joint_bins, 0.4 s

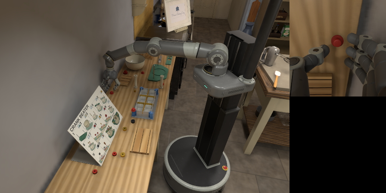R joints 37 85 -12 34 -5 70 -33, 642 -496 59, 4 -2 -100, 85 -52 4, 34, tips 0 -30 176, 30 27 178, 0 28 178, -30 27 178. Torso joints 930. Base. Camera 847 910 1036, -27 -75 -61, -94 33 1

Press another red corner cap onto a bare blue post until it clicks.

128 140 128 115 128 129 130 57 128 128 128 128 128 128 128 128 128 128 128 128 128 128 128 128
